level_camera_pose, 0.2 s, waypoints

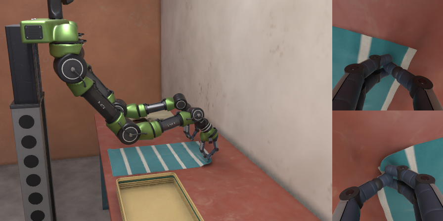R 213 699 1589, 3 100 2, -100 3 -7, 0, tips 0 0 140, 12 4 144, -12 3 144. L 146 698 1854, 3 100 -1, 91 -2 41, 0, tips 0 2 144, 12 -2 146, -12 -1 147. Base. Camera 1539, 0 28 96, 100 0 0
R553675647503600502400503493000t500500500i500500500m500500500 L536674714503600499591498541000t500500500i500500500m500500500 B500500500

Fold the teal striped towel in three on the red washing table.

R553674647t500512494i500489494m500490495 L536673713503600500591497541000t500503502i500497501m500497501 B499500500
